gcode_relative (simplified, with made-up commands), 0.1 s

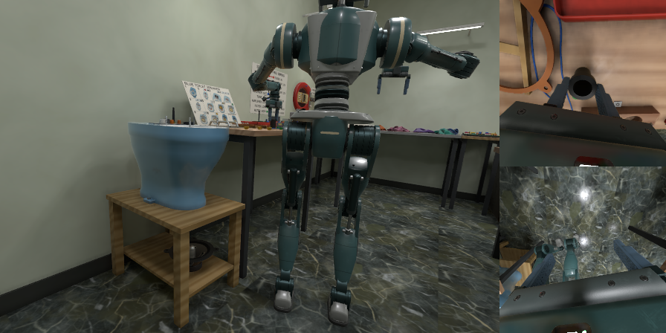R 347 -297 1023, -1 0 -100, 0 -100 0, 110. L 585 344 862, -1 -1 -100, 81 -59 0, 48. Base. Camera -1113 36 846, 95 25 -18, 27 -96 5

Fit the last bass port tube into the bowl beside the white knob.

T2 G91 G1 X0.0 Y0.0 Z6.0 A0.0 B0.0 C-0.5 S34.6
